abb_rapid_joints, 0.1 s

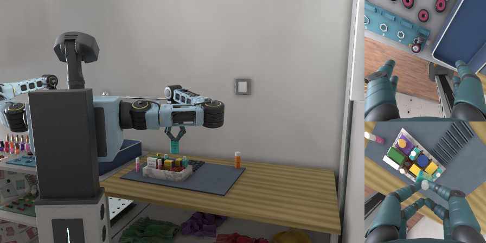R joints 114 95 -102 131 96 -100 112, 337 -358 202, 1 -1 -100, 26 -97 1, 9, tips 19 -13 131, 19 13 131, -19 5 128, -19 -7 128. L joints 110 53 -99 89 -78 98 -54, 508 285 254, 0 0 -100, 0 -100 0, 112, tips 19 66 131, 19 -66 131, -19 -66 131, -19 66 131. Torso joints 660. Base. Camera -1180 -402 599, 98 1 -20, 0 -100 -2
T_ROB_R: MoveAbsJ [114.1,94.8,-101.8,130.8,95.6,-100.3,111.6], vmax, fine, tool0;
T_ROB_R: g_MoveTo 9.0;
T_ROB_R: Set_thumb [18.6,-12.7,130.6];
T_ROB_R: Set_index [18.6,12.5,131.2];
T_ROB_R: Set_middle [-18.6,4.5,128.0];
T_ROB_R: Set_ring [-18.6,-7.1,128.4];
T_ROB_L: MoveAbsJ [110.3,53.2,-98.8,89.0,-78.0,97.8,-54.3], vmax, fine, tool0;
T_ROB_L: g_MoveTo 111.7;
T_ROB_L: Set_thumb [18.6,66.1,131.0];
T_ROB_L: Set_index [18.6,-66.1,131.0];
T_ROB_L: Set_middle [-18.6,-66.1,131.0];
T_ROB_L: Set_ring [-18.6,66.1,131.0];
Set_torso [659.8];
Set_base [0.0,0.0,0.0];

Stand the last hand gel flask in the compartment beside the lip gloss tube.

T_ROB_R: MoveAbsJ [112.8,93.8,-101.3,138.4,97.3,-98.6,128.4], vmax, fine, tool0;
T_ROB_R: g_MoveTo 0.0;
T_ROB_R: Set_thumb [18.6,-2.7,126.7];
T_ROB_R: Set_index [18.6,-3.9,123.6];
T_ROB_R: Set_middle [-18.6,-4.0,123.6];
T_ROB_R: Set_ring [-18.6,1.5,124.1];
Set_base [0.0,-0.1,0.0];
